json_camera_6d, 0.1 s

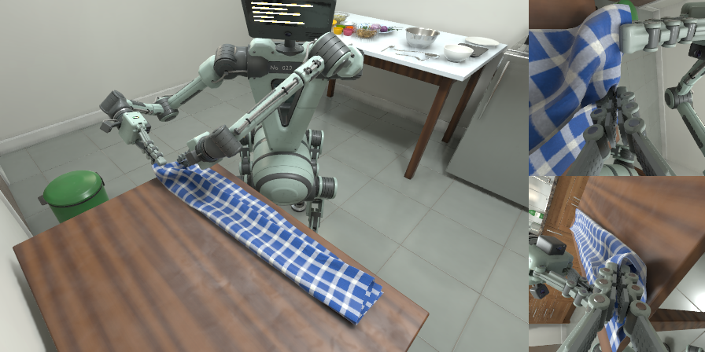R -297 -41 863, 64 73 -23, -48 62 62, 2. L -238 -46 903, -61 14 78, -46 -87 -20, 2. Camera 1339, 2 -77 -63
{"right": {"position": [-0.297, -0.041, 0.863], "rotation": [-0.595, 0.292, -0.749, -0.482, 0.617, 0.623], "gripper": 0.002}, "left": {"position": [-0.238, -0.046, 0.903], "rotation": [-0.646, 0.478, -0.595, -0.458, -0.866, -0.199], "gripper": 0.002}}

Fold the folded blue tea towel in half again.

{"right": {"position": [-0.298, -0.039, 0.866], "rotation": [-0.625, 0.303, -0.719, -0.431, 0.634, 0.642], "gripper": 0.016}, "left": {"position": [-0.238, -0.046, 0.904], "rotation": [-0.646, 0.478, -0.595, -0.457, -0.867, -0.199], "gripper": 0.000}}
